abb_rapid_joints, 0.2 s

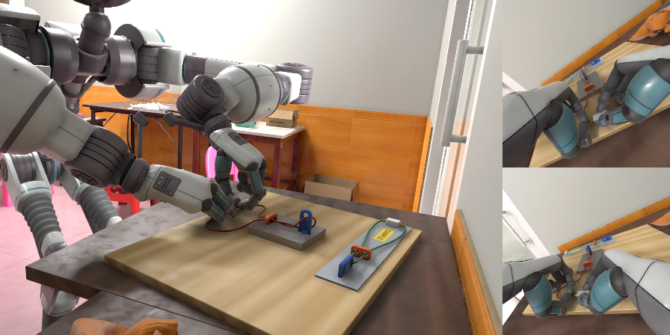R joints 147 48 -138 117 152 15 12, 733 -46 809, -1 82 -57, 100 1 0, 0, tips 25 44 153, 24 72 155, 9 57 78. L joints 123 34 -95 118 41 -89 98, 730 10 797, 10 -1 -100, -98 -18 -9, 0, tips 24 -49 133, 28 -67 135, 9 -56 80. Torso joints 270. Base. Camera 1256 -577 1078, -63 74 -24, 75 66 6
T_ROB_R: MoveAbsJ [146.7,48.1,-137.5,116.8,151.6,15.3,11.8], vmax, fine, tool0;
T_ROB_R: g_MoveTo 0.0;
T_ROB_R: Set_thumb [24.7,44.0,153.0];
T_ROB_R: Set_index [24.1,72.1,154.6];
T_ROB_R: Set_middle [8.8,56.5,77.9];
T_ROB_L: MoveAbsJ [122.5,33.8,-94.6,118.4,41.4,-88.9,97.9], vmax, fine, tool0;
T_ROB_L: g_MoveTo 0.0;
T_ROB_L: Set_thumb [23.6,-48.7,132.6];
T_ROB_L: Set_index [27.6,-66.7,135.3];
T_ROB_L: Set_middle [9.0,-55.5,79.9];
Set_torso [270.3];
Set_base [0.0,0.0,0.0];

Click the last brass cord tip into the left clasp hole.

T_ROB_R: MoveAbsJ [146.6,47.9,-137.5,116.8,151.6,15.4,11.8], vmax, fine, tool0;
T_ROB_R: Set_thumb [28.7,82.7,135.1];
T_ROB_R: Set_index [32.1,34.7,135.2];
T_ROB_R: Set_middle [8.8,56.5,78.0];
T_ROB_L: MoveAbsJ [122.5,33.3,-94.8,118.1,41.5,-89.3,98.5], vmax, fine, tool0;
T_ROB_L: Set_thumb [27.6,-69.2,121.1];
T_ROB_L: Set_index [32.6,-46.2,120.7];
T_ROB_L: Set_middle [9.0,-55.2,80.8];
Set_base [0.0,-0.1,0.0];
